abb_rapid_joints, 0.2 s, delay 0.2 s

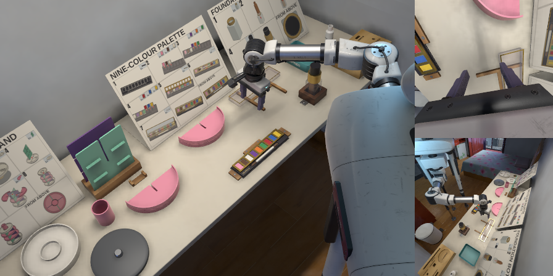R joints 7 98 -94 87 -85 81 -56, 714 355 842, 6 7 -100, 70 71 9, 70. Torso joints 559. Base. Camera -368 348 1909, 65 11 -75, 4 -99 -11
MoveAbsJ [6.8,97.7,-94.5,86.6,-84.6,81.3,-55.9], vmax, fine, tool0;
g_MoveTo 69.8;
Set_torso [558.8];
Set_base [0.0,0.0,0.0];

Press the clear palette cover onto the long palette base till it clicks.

MoveAbsJ [-5.3,95.5,-96.2,57.0,-82.1,87.3,-73.7], vmax, fine, tool0;
Set_base [0.0,0.2,0.0];
